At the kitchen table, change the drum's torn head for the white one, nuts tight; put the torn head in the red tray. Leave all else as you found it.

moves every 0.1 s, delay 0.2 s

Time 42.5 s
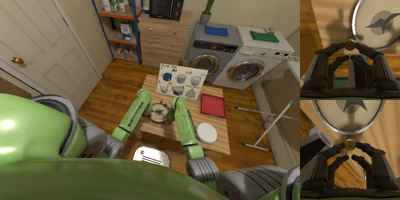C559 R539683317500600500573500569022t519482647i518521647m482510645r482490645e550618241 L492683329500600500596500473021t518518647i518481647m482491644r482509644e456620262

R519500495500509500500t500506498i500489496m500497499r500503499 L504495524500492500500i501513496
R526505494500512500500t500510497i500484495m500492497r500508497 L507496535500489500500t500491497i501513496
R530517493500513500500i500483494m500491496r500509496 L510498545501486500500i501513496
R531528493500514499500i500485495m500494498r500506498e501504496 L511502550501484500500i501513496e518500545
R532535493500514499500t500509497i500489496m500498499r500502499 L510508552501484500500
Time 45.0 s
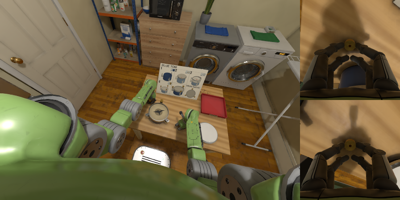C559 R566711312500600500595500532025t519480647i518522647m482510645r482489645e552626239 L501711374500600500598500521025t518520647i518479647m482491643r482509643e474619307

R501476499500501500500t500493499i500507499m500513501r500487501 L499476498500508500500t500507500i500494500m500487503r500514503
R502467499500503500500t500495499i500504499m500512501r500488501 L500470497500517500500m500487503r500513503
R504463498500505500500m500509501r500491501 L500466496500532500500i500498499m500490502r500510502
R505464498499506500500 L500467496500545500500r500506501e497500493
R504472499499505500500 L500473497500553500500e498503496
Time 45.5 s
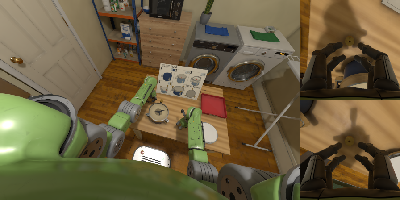C559 R567700312500600501596500529039t519473646i518528647m482524646r482477646e551622236 L501700374500600501600500503038t518527647i518473647m482478646r482522646e473618303

R503482500499504500500t500501500 L501481499499557501500t500499499m500498500
R502491499r500499500 L502488500499559501500
L504491502500558500500
R499500499500500500500 L505493502500558500500
Ri500499500 L506492502500558500500
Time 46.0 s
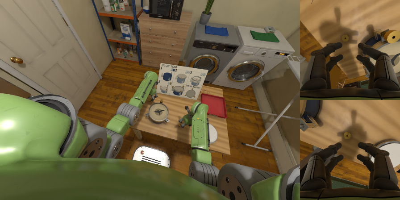C559 R569689311500600500597500522038t519473646i518528647m482526647r482473647e551619236 L502689373500600500556500417037t518527646i518473646m482473646r482526646e473618302

L508491503500559500500
R500499499 L510492503500558500500
L513492503500558500500
L514493501500559500500
L515493500501559500500
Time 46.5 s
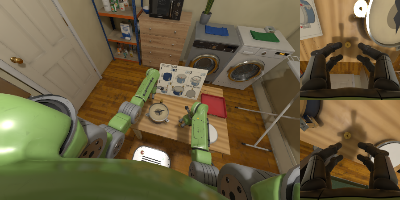C559 R569689311500600500597500522037t519473646i518527647m482526647r482473647e551619236 L506685375501600500455500411037t518527646i518473646m482473646r482526646e475618305

L516492499501558500500
Re500499501 L517493496500558500500e509503503
L518494495500558500500
L517497493500558500500
L517498492501558500500
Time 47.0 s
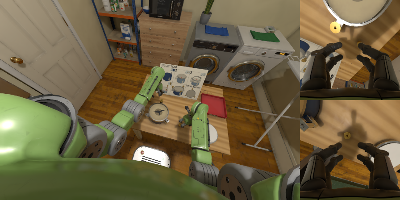C559 R569688311500600500597500523037t519473646i518527647m482526647r482473647e551618236 L515681375501600500400501498037t518527646i518473646m482473646r482526646e480618306

L516500489501558500500
L515500488500558500500
L513501486500559500500
L512501486500558500500
L510502485501558500500
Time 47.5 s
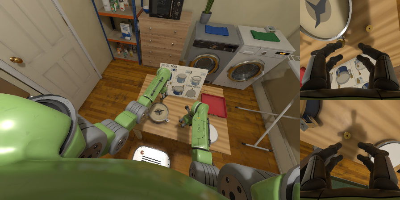C559 R569688311500600500597500522037t519473646i518527647m482526647r482473647e551618236 L524681370501600500451500587037t518527646i518473646m482473646r482526646e483620304

L508501486501557500500
L505502487500553500500
L504501489500545500500
L502501492500533500500
L500501494500522500500
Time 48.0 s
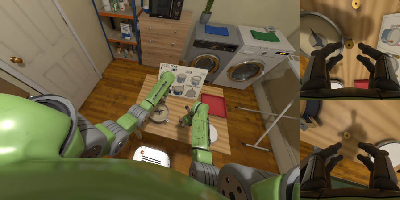C559 R569688311500600500597500522037t519473646i518527647m482526647r482473647e551618236 L528682363501600500548500588037t518527646i518473646m482473646r482526646e484624300

L500500497500511500500
hold
hold
hold
L500501500500493500500i500501500m500501500r500499500
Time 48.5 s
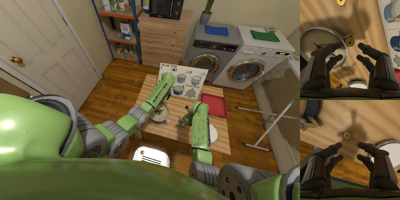C559 R569688311500600500597500522037t519473646i518527647m482526647r482473647e551618236 L529682361500600500570500571037t518527646i518473646m482473646r482526646e484624299

L500503500500486500500t500495499i500508498m500508498r500492498
L500504500500486500500t500499500i500502500m500502500r500499500
L500503500500489500500t500494499i500508498m500508498r500492498
L500503500500492500500t500501501i500498501m500498501r500503501
L500504500500495500500
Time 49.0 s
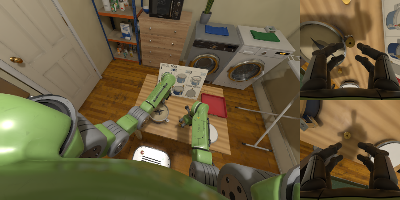C559 R569688311500600500597500522037t519473646i518527647m482526647r482473647e551618236 L529684362500600500556500583030t518524646i518477646m482478645r482522645e484624299

L500506499
L499507499r500502501
L499508499
L499507499
L499503499501500500500
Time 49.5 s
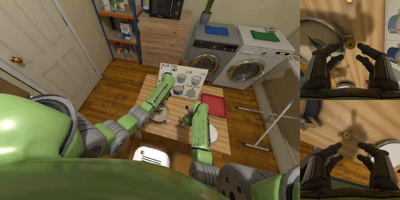C559 R569688311500600500597500522037t519473646i518527647m482526647r482473647e551618236 L530687362500600500553500585033t518525647i518476646m482476646r482525647e484624299

hold
hold
L500500499t500495500i500504500m500504500r500495500
L501500499500499500500
Lt500495500i500504500m500504500r500495500
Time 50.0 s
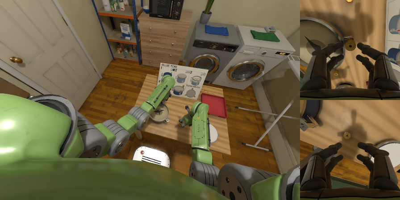C559 R569688311500600500597500522037t519473646i518527647m482526647r482473647e551618236 L530688362500600500553500585031t518524647i518476646m482476646r482524647e484625299

L500499499500499500500t500495500i500504500m500504500r500495500
L499499499500499500500t500499500i500504500m500504500r500495500
L499499500500496500500t500498500i500501500m500501500r500498500
L500499501500485500500t500493497i500508497m500507497r500493497
L501499503500472500500t500487495i500515494m500513495r500486494
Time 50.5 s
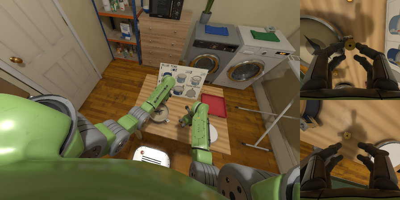C559 R569688311500600500597500522037t519473646i518527647m482526647r482473647e551618236 L530688362500600500550500587024t518520647i518480647m482482646r482517647e484624299

L500500506500459499500t500485494i500520492m500517493r500483492
L499499507500449499500i500518493m500512495r500488495
L498499507500445500500t501485494i500520492m500508497r500493497
L497499507500445500500i500520493
L495498506500445500500
